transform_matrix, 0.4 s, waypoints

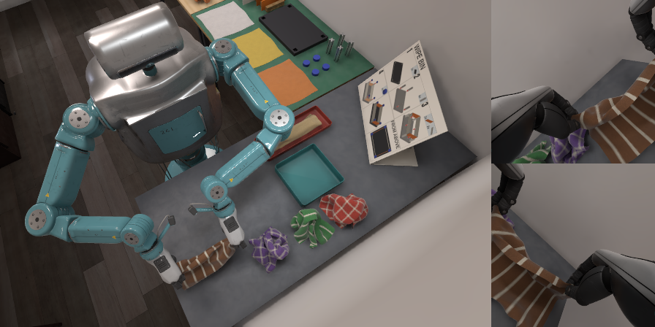R 581 -225 878, 12 0 -99, 99 1 12, 0, tips 14 43 122, 18 55 125, 5 53 123. L 586 -22 879, 12 0 -99, -99 -1 -12, 0, tips 14 -47 122, 21 -53 125, 4 -48 122. Base. Camera 757 -40 1781, -40 19 -90, 51 86 -5
right matrix: -0.006 0.992 0.122 0.581 1.000 0.006 0.005 -0.225 0.004 0.123 -0.992 0.878; gripper: 0.000; thumb: 0.014 0.043 0.122; index: 0.018 0.055 0.125; middle: 0.005 0.053 0.123
left matrix: 0.008 -0.993 0.118 0.586 -1.000 -0.008 -0.003 -0.022 0.004 -0.118 -0.993 0.879; gripper: 0.000; thumb: 0.014 -0.047 0.122; index: 0.021 -0.053 0.125; middle: 0.004 -0.048 0.122
base: 0.000 0.000 0.000

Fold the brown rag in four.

right matrix: -0.007 0.985 0.171 0.573 1.000 0.006 0.006 -0.227 0.005 0.171 -0.985 0.935; thumb: 0.018 0.063 0.113; index: 0.019 0.039 0.118; middle: 0.005 0.049 0.121
left matrix: 0.007 -0.986 0.168 0.574 -1.000 -0.008 -0.003 -0.022 0.005 -0.168 -0.986 0.934; thumb: 0.018 -0.065 0.113; index: 0.020 -0.038 0.118; middle: 0.004 -0.046 0.121
